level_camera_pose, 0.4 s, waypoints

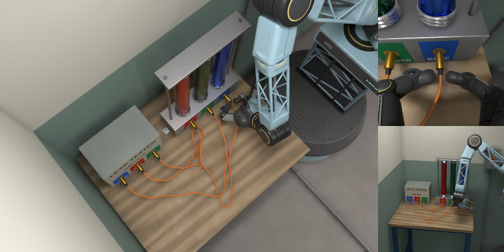R 163 1407 519, -42 68 60, 83 1 56, 16, tips 0 -22 158, 30 126 155, 0 18 161, -30 126 155. Base. Camera 1448, 0 96 29, 100 0 0
R541852380458568560583501556016t500500500i500500500m500500500r500500500 B500500500

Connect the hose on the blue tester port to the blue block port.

R541851379458568560583501556015t500502500i500499501m500501500r500499501
